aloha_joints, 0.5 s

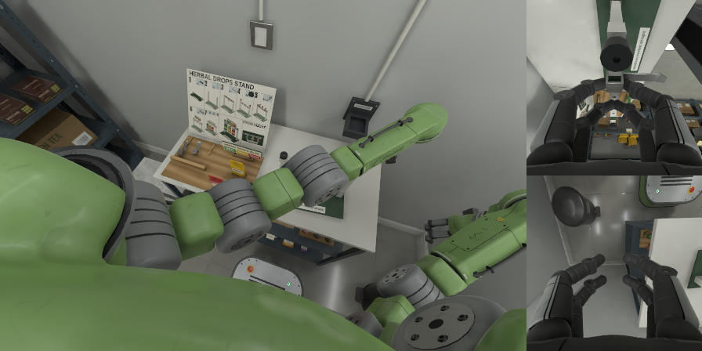R joints 40 -16 74 53 122 145 -7, 400 -466 149, 0 0 -100, 0 100 0, 25, tips 18 -20 147, 18 20 147, -18 21 147, -18 -20 146. L joints -43 54 25 17 92 159 155, 516 -114 223, -5 45 -89, -99 -10 1, 16, tips 19 16 145, 18 -16 145, -18 -4 146, -18 5 145. Torso joints 799. Base. Head 19 61. Camera 96 18 788, 46 16 -87, 33 -94 0
[-0.758, 0.942, 0.437, 0.305, 1.599, 2.768, 2.697, 0.13, 0.019, 0.016, 0.145, 0.018, -0.016, 0.145, -0.018, -0.004, 0.146, -0.018, 0.005, 0.145, 0.696, -0.274, 1.291, 0.924, 2.136, 2.522, -0.124, 0.19, 0.018, -0.020, 0.147, 0.018, 0.020, 0.147, -0.018, 0.021, 0.147, -0.018, -0.020, 0.146, 0.799, 0.000, 0.000, 0.000, 0.334, 1.061]

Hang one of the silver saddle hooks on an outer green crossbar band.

[-0.757, 0.954, 0.379, 0.344, 1.618, 2.747, 2.717, 0.01, 0.019, -0.003, 0.136, 0.018, 0.011, 0.132, -0.018, 0.023, 0.127, -0.018, -0.021, 0.128, 0.695, -0.271, 1.289, 0.922, 2.136, 2.521, -0.123, 0.20, 0.018, -0.020, 0.146, 0.018, 0.021, 0.147, -0.018, 0.021, 0.147, -0.018, -0.020, 0.147, 0.799, 0.000, 0.000, 0.000, 0.334, 1.061]
